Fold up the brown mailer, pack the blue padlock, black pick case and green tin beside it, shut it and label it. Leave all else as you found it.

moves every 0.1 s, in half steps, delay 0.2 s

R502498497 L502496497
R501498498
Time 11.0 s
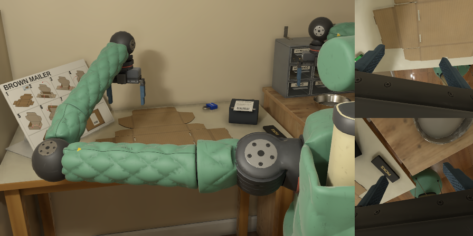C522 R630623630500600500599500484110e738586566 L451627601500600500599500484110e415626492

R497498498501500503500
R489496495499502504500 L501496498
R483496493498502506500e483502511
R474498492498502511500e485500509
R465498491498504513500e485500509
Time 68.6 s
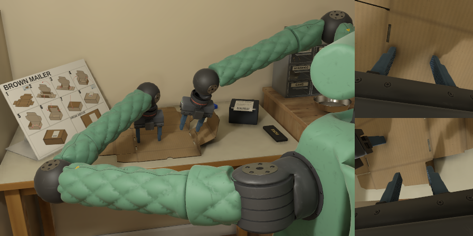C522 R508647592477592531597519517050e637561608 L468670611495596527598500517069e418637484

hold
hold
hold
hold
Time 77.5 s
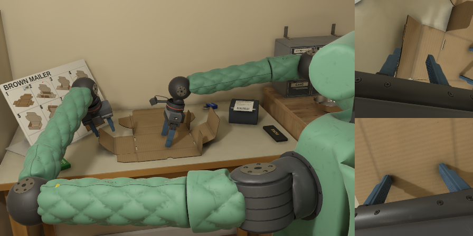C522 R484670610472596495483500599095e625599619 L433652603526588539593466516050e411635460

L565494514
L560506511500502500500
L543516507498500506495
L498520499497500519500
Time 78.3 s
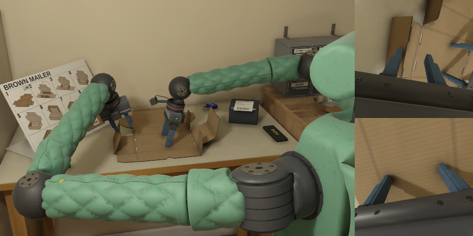C522 R484670610472596495483500599095e625599618 L440656603513592537597480517040e411634462

hold
L501498498499500502495
hold
L501496498500500500495
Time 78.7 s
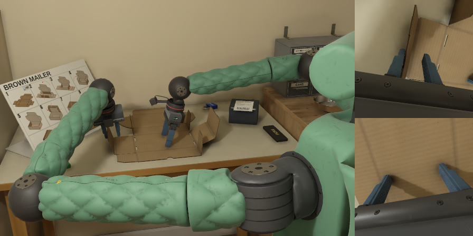C522 R484670610472596495483500599095e625599618 L435659601504594535598489517030e411633460

hold
L502498501502500501495
L502498501
L503498499500500500495
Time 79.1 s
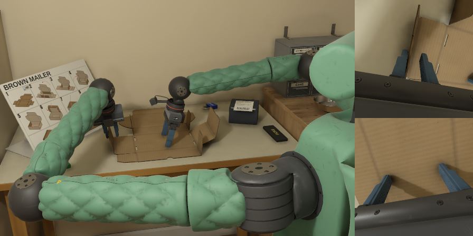C522 R484670610472596495483500599095e625599618 L435659601504594535598490517020e411633460

hold
L503496499500500500495
hold
L501498498500500500497
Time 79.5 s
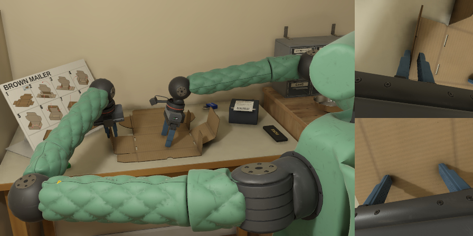C522 R484670610472596495483500599095e625599618 L435659601504593535598490517010e411633460

hold
L503498499500500500497
hold
hold
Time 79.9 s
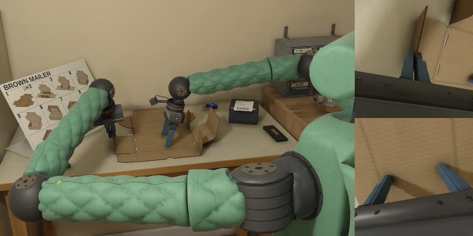C522 R484670610472596495483500599095e625599618 L434659601503593535598490517002e411633460

L506494502
L509482501499500502500e501490513
L515468503498500506504
L526452505499500509500
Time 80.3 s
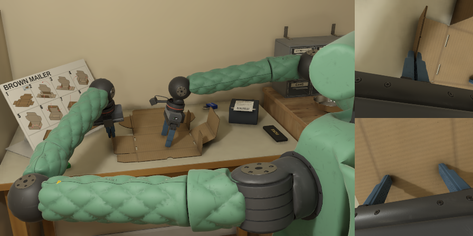C522 R484670610472596495483500599095e625599618 L435658601502594535598492517002e411632460

L536442507498502511500
L549442509498502513500
L556452510499500512500
L548466510499502509500
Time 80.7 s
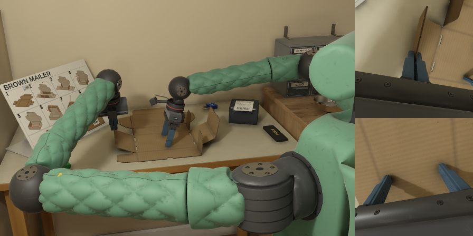C522 R484670610472596495483500599095e625599618 L441647602492594533598503517002e412627467

L539478507499502504527
L521490504
L506492502501500498526
L484474495503500492500
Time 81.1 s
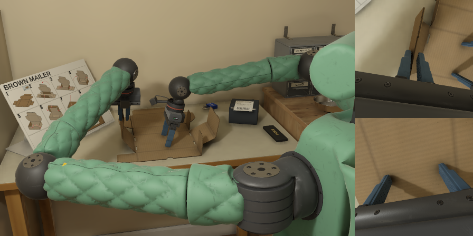C522 R484670610472596495483500599095e625599618 L448642603487594532598508517029e413625472

L469456482503500485500
L480466446504500483500e487496443
Re488518499 L504490414503500485500e487504415
L513504401502500487500e487512407
